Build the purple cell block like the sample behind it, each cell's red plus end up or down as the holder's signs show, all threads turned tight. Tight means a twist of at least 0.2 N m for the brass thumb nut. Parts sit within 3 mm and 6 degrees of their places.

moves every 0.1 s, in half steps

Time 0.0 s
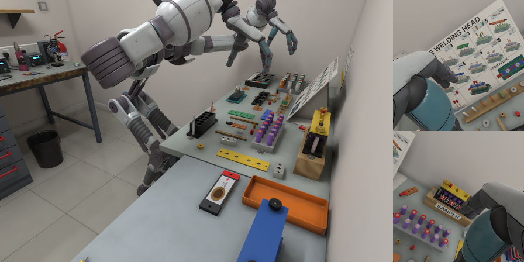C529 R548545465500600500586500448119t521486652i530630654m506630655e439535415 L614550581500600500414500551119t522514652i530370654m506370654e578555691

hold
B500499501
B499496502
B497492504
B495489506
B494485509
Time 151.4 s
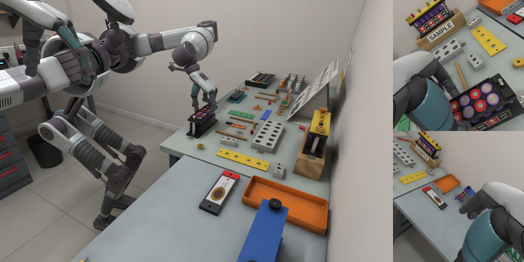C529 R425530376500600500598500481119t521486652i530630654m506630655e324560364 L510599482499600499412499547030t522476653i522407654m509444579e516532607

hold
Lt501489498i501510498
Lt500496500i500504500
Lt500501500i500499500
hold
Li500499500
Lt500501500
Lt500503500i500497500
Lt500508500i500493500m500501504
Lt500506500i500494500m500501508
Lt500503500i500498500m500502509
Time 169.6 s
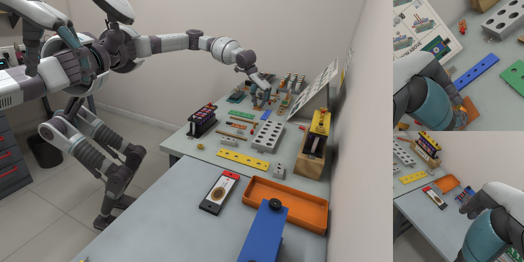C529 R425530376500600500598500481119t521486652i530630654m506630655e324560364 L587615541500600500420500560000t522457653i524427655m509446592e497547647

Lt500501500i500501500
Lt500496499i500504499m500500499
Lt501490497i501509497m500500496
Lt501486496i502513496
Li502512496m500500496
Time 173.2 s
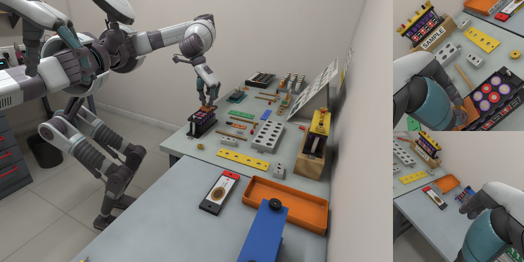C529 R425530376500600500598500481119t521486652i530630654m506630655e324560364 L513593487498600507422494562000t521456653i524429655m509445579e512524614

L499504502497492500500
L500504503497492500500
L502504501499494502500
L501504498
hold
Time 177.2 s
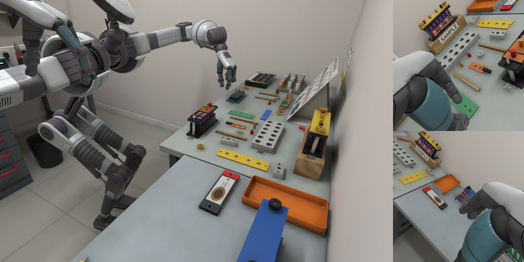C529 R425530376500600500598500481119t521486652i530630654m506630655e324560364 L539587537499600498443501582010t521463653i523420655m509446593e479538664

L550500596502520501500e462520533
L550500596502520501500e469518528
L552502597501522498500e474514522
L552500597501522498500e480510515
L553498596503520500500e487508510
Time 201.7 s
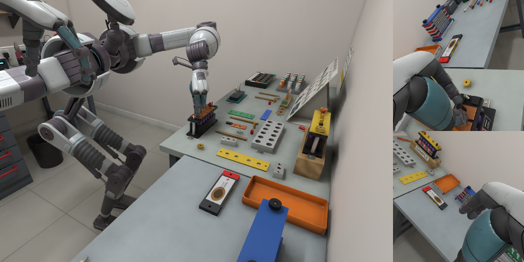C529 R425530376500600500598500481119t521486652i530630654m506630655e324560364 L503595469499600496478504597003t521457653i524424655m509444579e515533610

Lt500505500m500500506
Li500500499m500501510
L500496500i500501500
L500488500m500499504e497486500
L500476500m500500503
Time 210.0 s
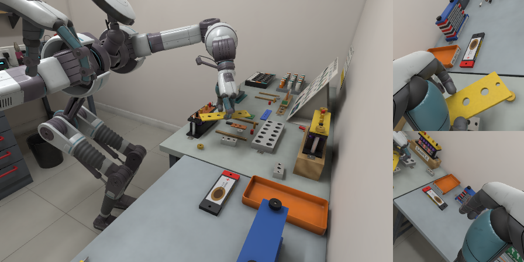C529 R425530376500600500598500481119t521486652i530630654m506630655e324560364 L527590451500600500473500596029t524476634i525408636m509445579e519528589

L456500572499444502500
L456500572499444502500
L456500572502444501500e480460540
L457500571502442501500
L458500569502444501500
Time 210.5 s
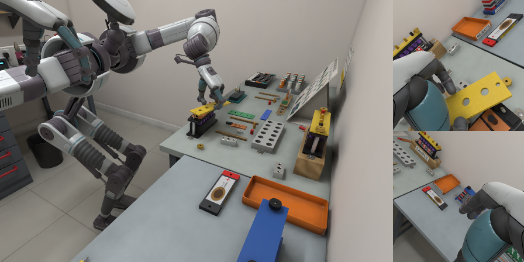C529 R425530376500600500598500481119t521486652i530630654m506630655e324560364 L515590471500600498428501569029t524476634i525408636m509445579e514518603

L463502563503448500500
L469502553503456500500e491474498
L482512532504474501500
L491520514
L497516503503498503500
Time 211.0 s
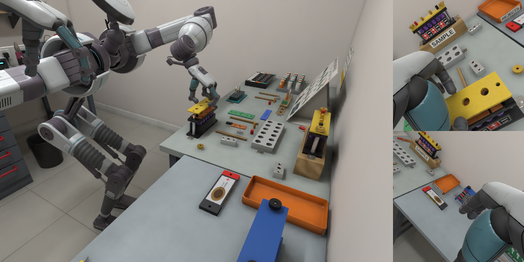C529 R425530376500600500598500481119t521486652i530630654m506630655e324560364 L509593481500600500413500549029t524476634i525408636m509445579e512515605

hold
hold
hold
hold
L500504500498498499500
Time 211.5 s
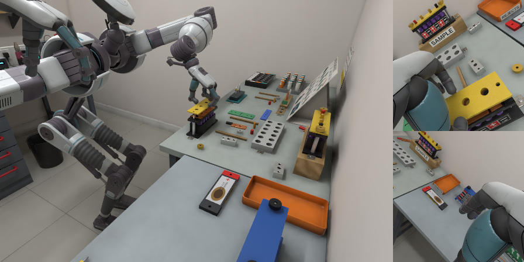C529 R425530376500600500598500481119t521486652i530630654m506630655e324560364 L509593481500600500412500548029t524476634i525408636m509445579e512515605

L500506500495498496500
L500508500494498498500
L500508500
L500510500
L500510500
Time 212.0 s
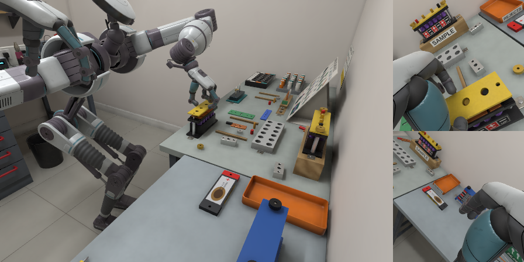C529 R425530376500600500598500481119t521486652i530630654m506630655e324560364 L509596481501600497412502547029t524476634i525408636m509445579e513518605

L500510500
L500510500
L500510500
L500510500
L500510500
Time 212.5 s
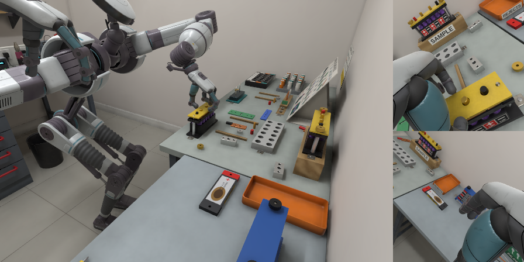C529 R425530376500600500598500481119t521486652i530630654m506630655e324560364 L509599481501600497412502547029t524476634i525408636m509445579e514520605

L500510500e501502496
L500508500e499498494
L500506500
L500504500
hold
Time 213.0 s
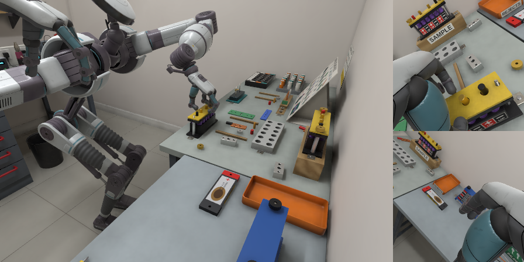C529 R425530376500600500598500481119t521486652i530630654m506630655e324560364 L509601481501600497412502547029t524476634i525408636m509445579e514520605

hold
L500500500t500496499i500504499
Lt500499500i500501500
Lt500501500i500499500
hold
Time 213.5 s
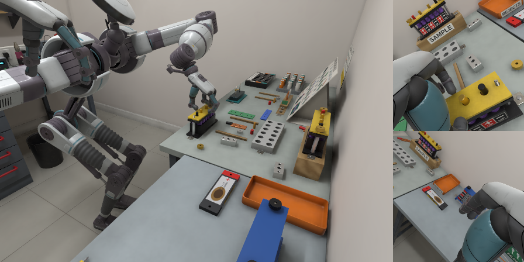C529 R425530376500600500598500481119t521486652i530630654m506630655e324560364 L509601481501600497412502547029t524476634i524408636m509445579e514520605

Lt500502500i500498500
Lt499504505i499496505m500501506
Lt498503505i499496506m500500507
Lm500500507
Lm500500507
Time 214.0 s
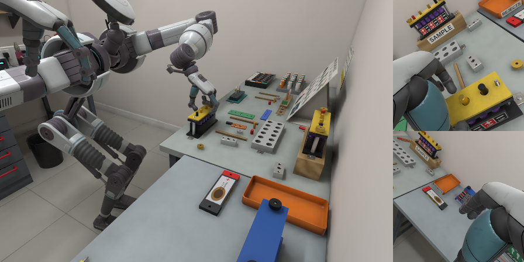C529 R425530376500600500598500481119t521486652i530630654m506630655e324560364 L509601481501600497412502547035t522480639i523403642m509445587e514520605

Lt500501501m500501506
L500496500t502496494i501503495m500500505
L500486500t502495494i501507494
L499470494i501505495
L498456480t500497498i500504498
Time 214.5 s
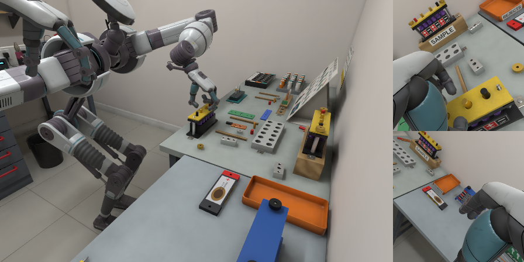C529 R425530376500600500598500481119t521486652i530630654m506630655e324560364 L509596480501600497412502547027t524475634i525409636m509445593e514519605

L497458456i500503499e502470457
L496478424503502500500i500504500e513476422
L495494402503504500500t500498500e516486396
L496502395503504500500t500499500i500501500e514494389
L495504400502504501500t501496500i501503499m500500499e509498396
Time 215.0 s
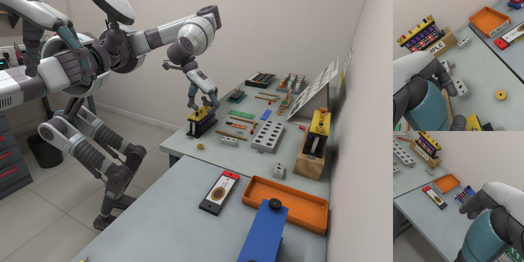C529 R425530375500600500598500481119t521486652i530630654m506630655e324560364 L508592457500600499413501549023t524472633i525413635m509445593e516513583

L494512407502504501500t500498500i500500499m500500501e506506401
L495522418500504500500t500499500i500501500m500501500e505514416
L497536438i500499500m500500501e505522437
L499550460e506530453
L499556479i500499500
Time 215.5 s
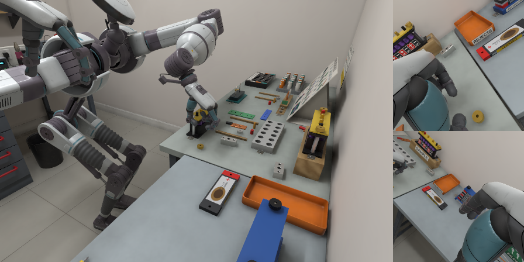C529 R425530376500600500598500481119t521486652i530630654m506630655e324560364 L507601440500600500414500551021t524471633i525414635m509445593e517517563

L499560489
L501560496
L500556500e506530489
L500542500
L499524502
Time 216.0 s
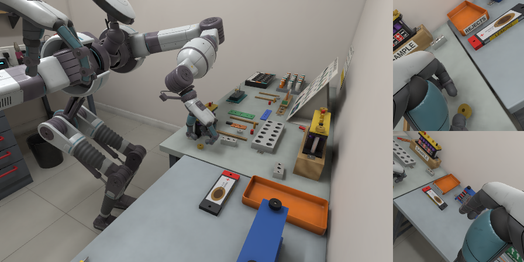C529 R425530376500600500598500481119t521486652i530630654m506630655e324560364 L507615439500600500414500551021t524471633i525413635m509445593e519526559

L499510502
hold
hold
L500508500
L500516500
L500522500
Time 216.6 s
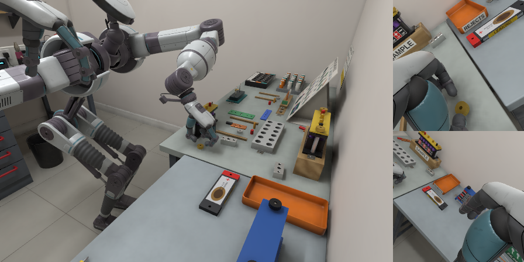C529 R425530376500600500598500481119t521486652i530630654m506630655e324560364 L507617439500600500414500551021t524471633i525413635m509445593e520529559

L498522499
L498520499
L500516500e499500494
Le500500497
hold
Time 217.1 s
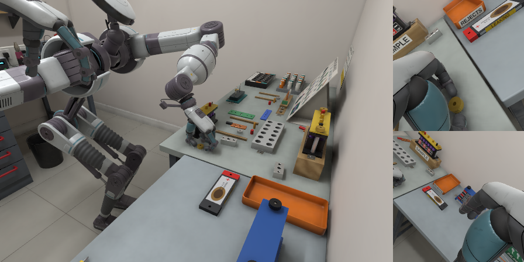C529 R425530376500600500598500481119t521486652i530630654m506630655e325560364 L507622439500600500414500551021t524471633i525413635m509445593e520531557

hold
Lt500498500i500501500
Lt500495500i500505500
Lt500492500i501508500
Lt500490500i501510500
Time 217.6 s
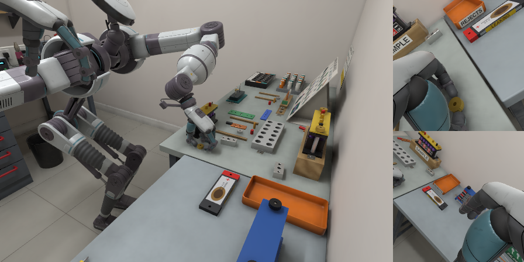C529 R425530376500600500598500481119t521486652i530630654m506630655e325560364 L507621439500600500414500551014t524466633i526418635m509445593e520531558

Lt500492500i500504500
Lt500505500i500499500
Lt500504499i500502499m500500498
Lt501501498i501505498m500501496
L500500500t501496498i501506498
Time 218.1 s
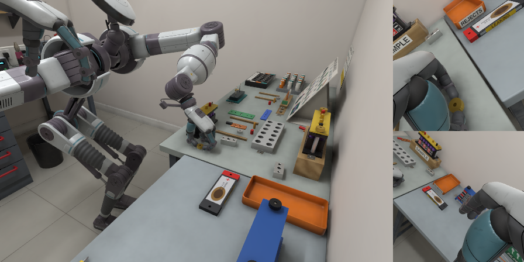C529 R425530376500600500598500481119t521486652i530630654m506630655e325560364 L507621439500600500414500551012t524466633i526422635m509446591e520531558

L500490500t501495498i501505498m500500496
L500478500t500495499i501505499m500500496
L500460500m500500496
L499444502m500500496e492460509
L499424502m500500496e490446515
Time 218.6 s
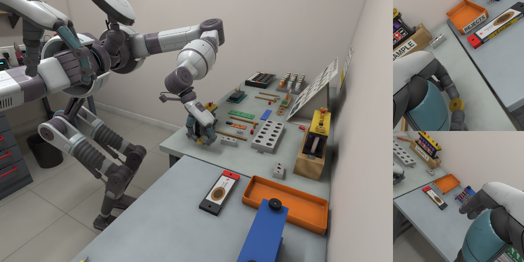C529 R425530376500600500598500481119t521486652i530630654m506630655e325560364 L507614439500600499414500551009t524464633i527423635m509446585e519526559

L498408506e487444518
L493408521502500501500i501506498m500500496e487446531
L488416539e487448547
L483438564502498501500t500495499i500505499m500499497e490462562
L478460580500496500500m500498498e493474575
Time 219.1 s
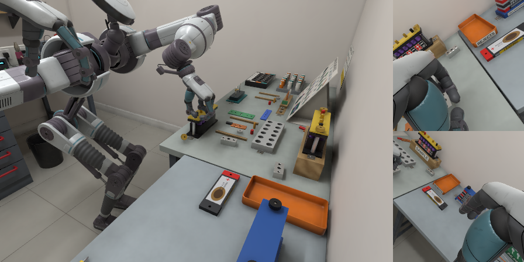C529 R425530375500600500598500481119t521486652i530630654m506630655e324560364 L504591447500600500414500551002t524460632i528430633m509446579e516513570

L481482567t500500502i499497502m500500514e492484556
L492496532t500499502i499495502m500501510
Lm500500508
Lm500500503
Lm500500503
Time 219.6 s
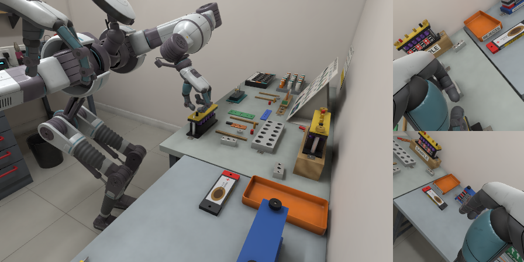C529 R425530375500600500598500481119t521486652i530630654m506630655e324560364 L502589456500600499413500550002t524458633i527426635m509446590e516511578

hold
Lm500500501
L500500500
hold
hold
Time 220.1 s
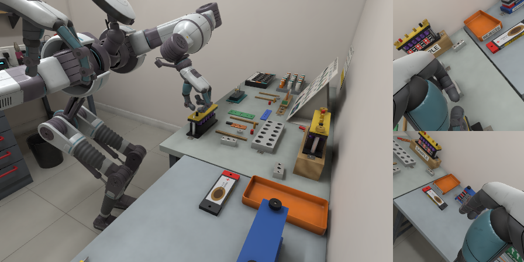C529 R425530376500600500598500481119t521486652i530630654m506630655e324560364 L502589456500600500413500550001t524457634i527426635m509446592e516511578

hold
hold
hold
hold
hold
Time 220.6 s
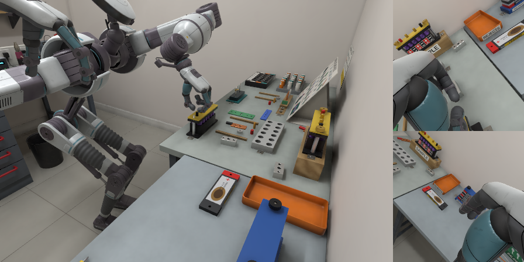C529 R425530376500600500598500481119t521486652i530630654m506630655e324560364 L502589456500600500413500550001t524457634i527426635m509446592e516511577

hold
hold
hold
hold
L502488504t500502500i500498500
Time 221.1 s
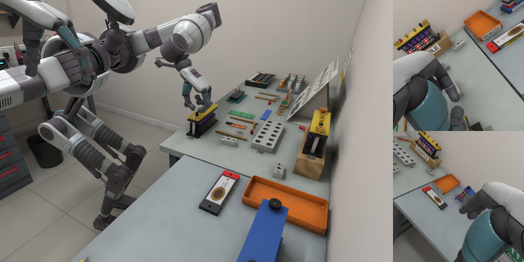C529 R425530376500600500598500481119t521486652i530630654m506630655e324560364 L502589456500600500413500550001t524457634i527426635m509446592e516511577

L507474514t500506500i500495500
L516464537500496500500t500509500i499492500
L524462559500494500500t500511502i499490500e487482569
L532472584500490500500t500508500e483488590
L538490599500486500500t500504499i499496500e481500601
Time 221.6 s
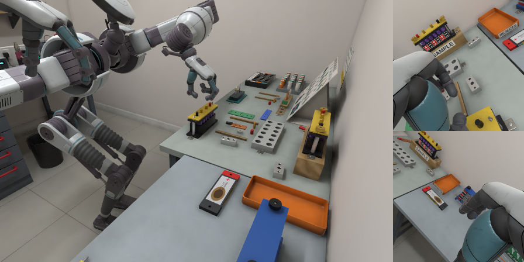C529 R425530376500600500598500481119t521486652i530630654m506630655e324560364 L508581471500600499410500544019t524470634i526414635m509446592e513507592

L540500606500484500500e477508603
L540500606502484501500e474514603
L538500604502484501500e470516602
L539500603502484501500e465516598
L539500603501484498500e461518597
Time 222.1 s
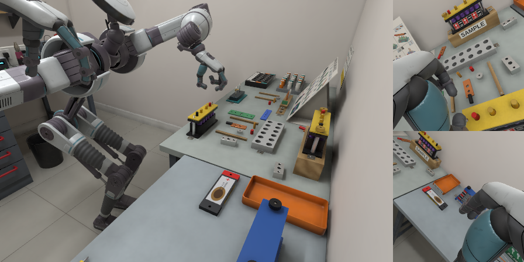C529 R425530376501600500598500481119t521486652i530630654m506630655e324560364 L519581499500600499405500531020t524470633i525414635m509446592e505511621

L539500603501484498500e463540594
L538500604502484501500e463558594
L541502604502484501500e456548591
L541500604503484500500e447528586
L538500604501484498500e442528579
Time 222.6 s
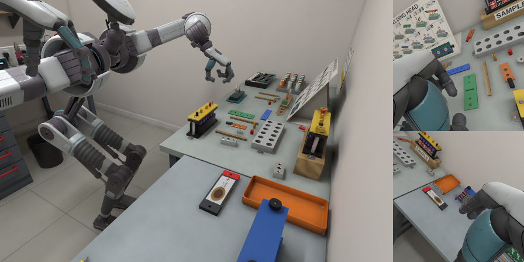C529 R425530376500600500598500481119t521486652i530630654m506630655e324560364 L530581528500600499401500516020t524470633i525414635m509446592e493522646

L535500605501484498500e439528577
L535502605502484501500e438528571
L531502606502484501500e436526564
L527506608501482498500e433530562
L522506609501480498500e433534559
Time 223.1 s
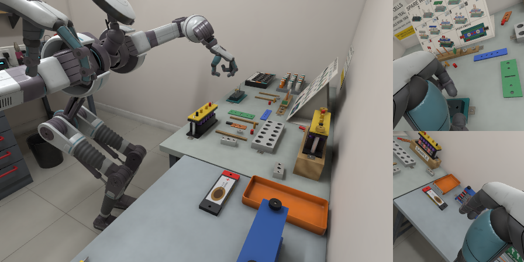C529 R425530376500600500598500481119t521486652i530630654m506630655e324560364 L538582557500600500400500500020t524470633i525413635m509446592e475531666

L513510610500480500500e428534555
L507510610500482500500
L500514609503484500500
L493518609503484500500
L484522607500482500500
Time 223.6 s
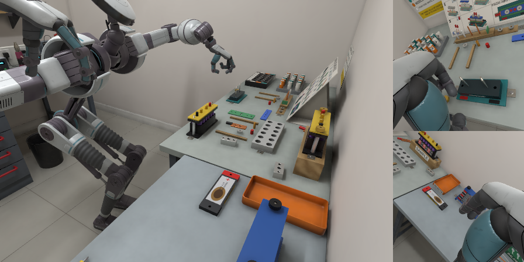C529 R425530376500600500598500481119t521486652i530630654m506630655e325560364 L538586587500600500401500484020t524470633i525413635m509446592e454542680

L477522606500482500500
L471526604503482500500
L468536601503482500500
L466546594500482500500
L467558587500482500500
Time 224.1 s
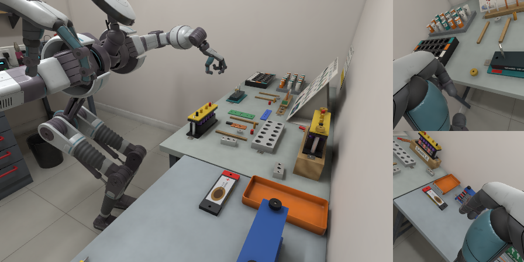C529 R425530376500600500598500481119t521486652i530630654m506630655e325560364 L530596614500600499405500467020t524470633i525413635m509446592e429554690

L469570578502484501500
L469582565506488502500
L471590554512492505500
L476596542516496506500
L478602533518498507500
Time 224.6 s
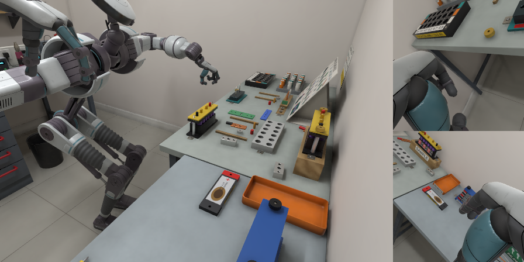C529 R425530376500600500598500481119t521486652i530630654m506630655e325560364 L522619630496600508409500460020t524470633i525413635m509446592e413558692

Re498500499 L478606523518500507500e508500499
L479608516515500507500
L481608513513500506500
L481608513513500506500
L483608512513500506500
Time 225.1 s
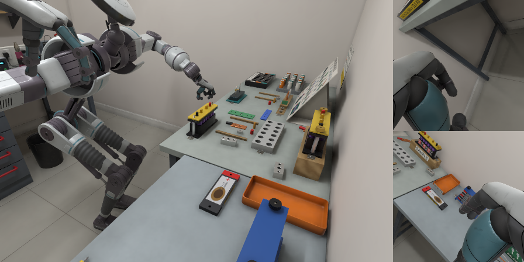C529 R425530376500600500598500481119t521486652i530630654m506630655e325560364 L517649635490597522409500460020t524470633i525413635m509446592e419557691

L481608510513500506500
L481610513513500506500
L481610513513500506500e572508482
L481610513513500506500e581510481
L481608510515500504500e584518474
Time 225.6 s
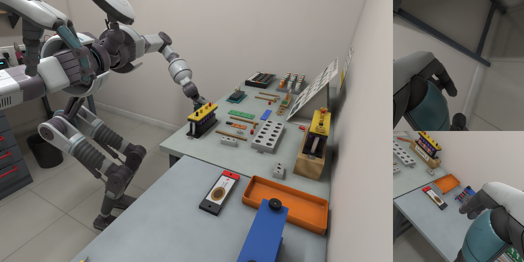C529 R425530376500600500598500481119t521486652i530630654m506630655e324559364 L511678639485593534409500460020t524470633i525413635m509446592e438559687

L483608512515500504500e589524468
L480610512513500506500e589532462
L483608512512500505500e585540457
L480608512512500505500e582548451
L481608513513500506500e579556446
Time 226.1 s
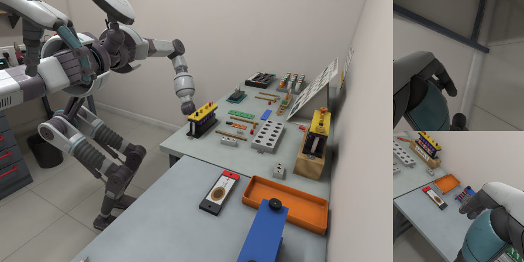C529 R425530376500600500598500481119t521486652i530630654m506630655e324559364 L505708643480587545409500459020t524470633i525413635m509446592e461568676

L483610512513500506500e571566442
L481610510513500506500e563572440
L480608512513500506500e554576438
L481608513513500506500e542582436
L483608512512500505500e535586433
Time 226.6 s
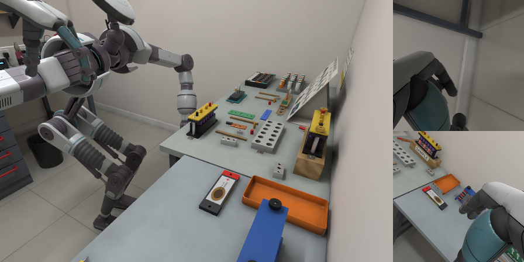C529 R425530376500600500598500481119t521486652i530630654m506630655e324560364 L500738647475579556409500459020t524470633i525413635m509446592e478589659

L483608512512500505500e514592439
L481604510512502505500e485600456
L482598509512502505500e462602468
L484590510509500505500e459594468
L487568510506500502500
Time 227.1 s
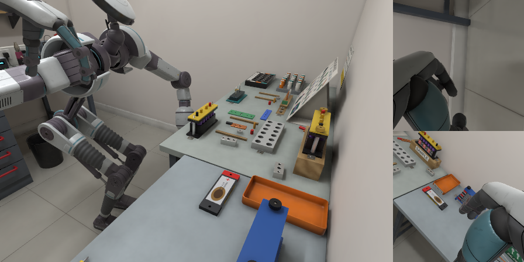C529 R425530376500600500598500481119t521486652i530630654m506630655e324560364 L495764650471572563409499459020t524470633i525413635m509446592e474615646

L492542506504502501500
L499520502
hold
hold
hold
R500504500 L500502500e492506506
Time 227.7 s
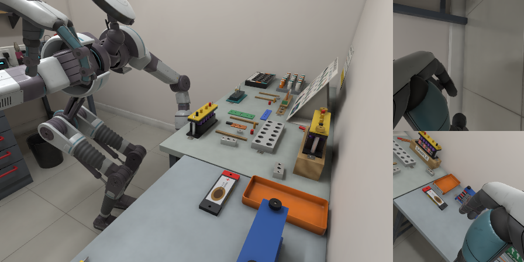C529 R425530376500600500598500481119t521486652i530630654m506630655e324560364 L494768651471571565408500460020t524470633i525413635m509446592e472620643

R501512498e474490515 L497512500e464524522
R503524500e456484525 L494526501e443546534
R500536503e453492531 L495540503500500500500e439562533
R502548501500500500500e455504535 L499550502e441572524
R503556500e458508535 L500554503e445574517
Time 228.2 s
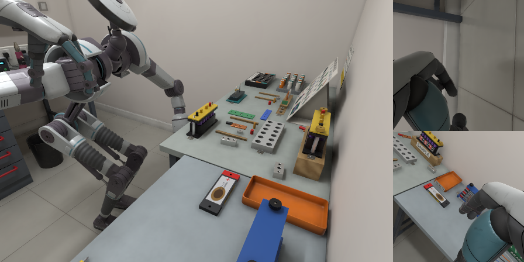C529 R426539376500600500598500481119t521486652i530630654m506630655e314558371 L493776651471571564409499459020t524470633i525413635m509446592e460633649

R501550498e471516528 L499548502e456564513
R498542499500500500500e482522522 L500542500e467556512
R498540499e486524520 L501540498e471554510
R501538498e492526516 L500538500500500500500e475552511
R500540500e492528516 L500540500e474554510
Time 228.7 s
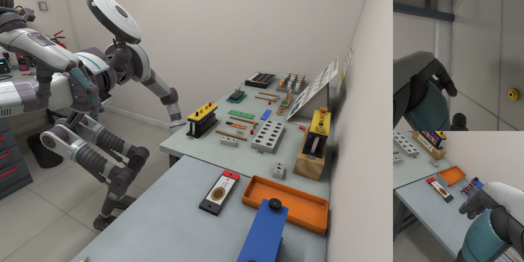C529 R426551375499600500598501481119t521486652i530630654m506630655e309564377 L493789651470570565409499459020t524470633i525413635m509446592e450649652

R500540500e492530516 L502540501e472554508
R500536500e494532516 L498540499e472552508
R500538500e496534515 L503538500e470554509
R499540502e494536516 L503540500e464558506
R497536500e494536516 L503536500e459558505
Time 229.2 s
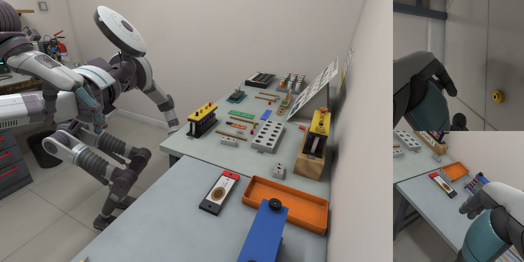C529 R426562376500600500598500481119t521486652i530630654m506630655e307572381 L494799651470570565409499459020t524470633i525413635m509446592e442664654

R497526500e500534513 L504528498e458552510
R497514500e501522508 L504514498500502497500e456540505
R497504500500500500500 Le464522499
hold
hold
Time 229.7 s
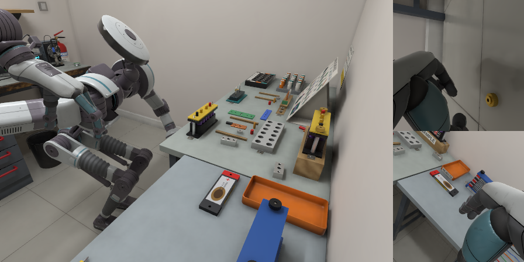C529 R425565376500600500598500481119t521486652i530630654m506630655e307577383 L495803651471571564409500460020t524470633i525413635m509446592e434673655

R503502500500500500500 L499502502
hold
L500508500
L500520500
R500502500 L501538498
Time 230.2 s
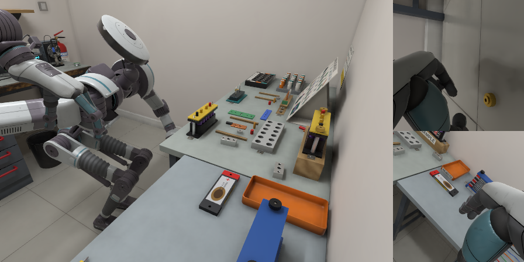C529 R425565376500600500598500481119t521486652i530630654m506630655e307577383 L495805651472571565408500460020t524470633i525413635m509446592e434674653

L503556497
L502560494
R500500500 L503548497
L501534498
L500524500
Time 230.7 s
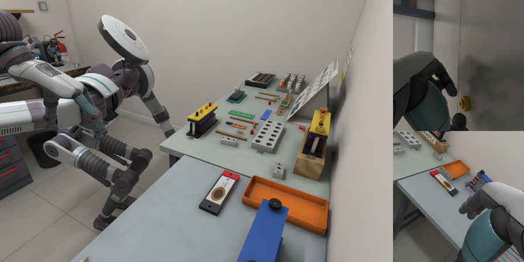C529 R425565376500600500598500481119t521486652i530630654m506630655e307577383 L495818651471571565409500460020t524470633i525413635m509446592e434683643

L500516500
L500506500
hold
hold
hold
L500504500
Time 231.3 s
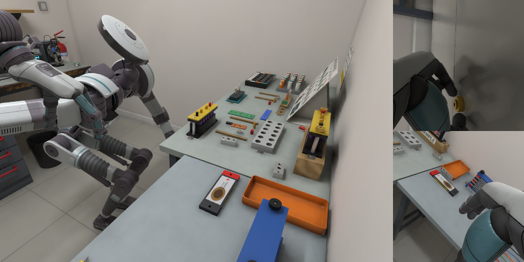C529 R425565376500600500598500481119t521486652i530630654m506630655e307577383 L495820650472571565408500460020t524470633i525413635m509446592e434684642

Lt500499500i500502500
Lt500495500i501505500
Lt500492500i501509500
Lt500489500i502511500
L498504499i501505500
